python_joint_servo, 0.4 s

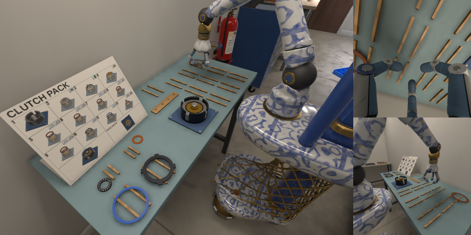R joints 29 30 25 98 -13 55 -87, 528 -78 98, 0 3 -100, 5 100 3, 40, tips 0 -30 134, 24 13 132, -23 13 132. Torso joints 522. Base. Camera 82 781 604, 42 -59 -69, -81 -58 0
arm.servo_j([0.506, 0.530, 0.435, 1.708, -0.230, 0.958, -1.513])
arm.gripper.move(0.040)
arm.move_thumb(0.000, -0.030, 0.134)
arm.move_index(0.024, 0.013, 0.132)
arm.move_middle(-0.023, 0.013, 0.132)
torso.move(0.522)
base.move(0.000, 0.000, 0.000)

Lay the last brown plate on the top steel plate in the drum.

arm.servo_j([0.612, 0.698, 0.484, 1.476, -0.290, 1.061, -1.920])
arm.gripper.move(0.041)
arm.move_thumb(0.000, -0.028, 0.133)
arm.move_index(0.026, 0.014, 0.133)
arm.move_middle(-0.024, 0.014, 0.132)
